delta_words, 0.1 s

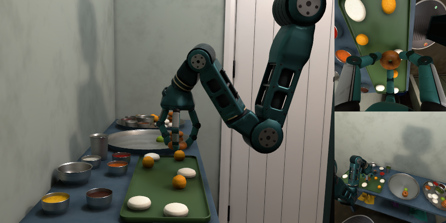R 30 230 946, -1 100 -1, 80 0 -61, 48, tips 0 -32 152, 28 16 153, -28 16 152. Base. Camera 323, 0 15 99, 100 -1 0

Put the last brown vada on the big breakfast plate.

R right 1 away 59 tipaway 1 cw 10 tipright 1 close 15t500505499i493496498m507496498 B500500500
